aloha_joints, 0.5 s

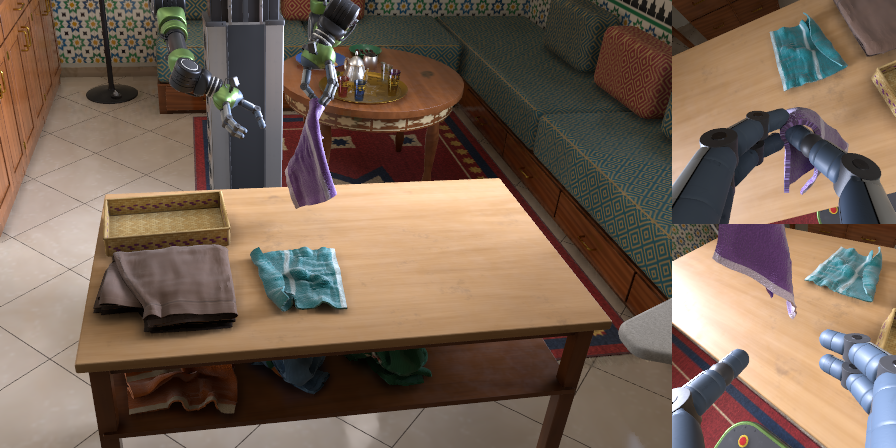R joints -3 -36 110 70 -71 13, 330 -48 201, 70 48 -53, 56 -83 0, 59, tips 0 -39 146, 12 38 147, -12 37 146. L joints -7 -8 128 35 -97 66, 493 107 342, 63 -6 -78, -41 -87 -27, 0, tips 0 9 146, 12 -4 148, -12 -6 147. Torso joints 804. Base. Camera 2193 -341 1036, -82 25 -52, 26 97 5
[-0.130, -0.133, 2.228, 0.616, -1.699, 1.155, 0.00, 0.000, 0.009, 0.146, 0.012, -0.004, 0.148, -0.012, -0.006, 0.147, -0.056, -0.621, 1.926, 1.214, -1.243, 0.228, 0.47, 0.000, -0.039, 0.146, 0.012, 0.038, 0.147, -0.012, 0.037, 0.146, 0.804, 0.000, 0.000, 0.000]

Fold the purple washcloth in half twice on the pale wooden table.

[-0.100, -0.132, 2.227, 0.673, -1.614, 1.407, 0.00, 0.000, 0.001, 0.143, 0.012, 0.003, 0.144, -0.012, 0.000, 0.145, -0.056, -0.621, 1.926, 1.214, -1.243, 0.228, 0.47, 0.000, -0.039, 0.146, 0.012, 0.039, 0.147, -0.012, 0.038, 0.146, 0.804, 0.000, 0.000, 0.000]
